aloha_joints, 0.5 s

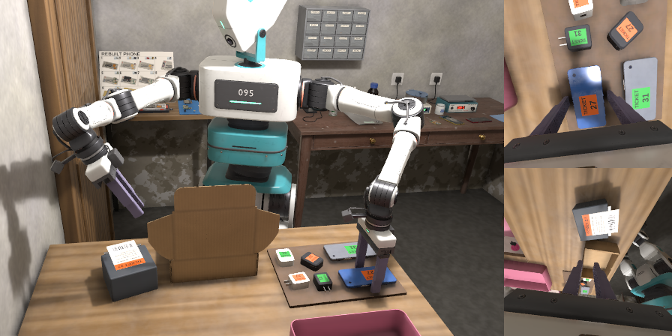R joints 89 21 -64 29 97 -106 -95, 603 -204 231, -15 48 -87, -95 -30 0, 26. L joints 96 55 -122 81 -81 64 -49, 498 401 24, 0 0 -100, -94 -33 0, 92. Torso joints 395. Base. Camera 1541 173 818, -90 -9 -43, -12 99 4
[1.683, 0.967, -2.134, 1.410, -1.417, 1.121, -0.848, 0.72, 1.556, 0.369, -1.120, 0.505, 1.700, -1.850, -1.659, 0.20, 0.395, 0.000, 0.000, 0.000]

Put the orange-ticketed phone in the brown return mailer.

[1.686, 0.967, -2.134, 1.411, -1.417, 1.122, -0.848, 0.47, 1.556, 0.368, -1.120, 0.504, 1.700, -1.850, -1.659, 0.20, 0.395, 0.000, 0.000, 0.000]
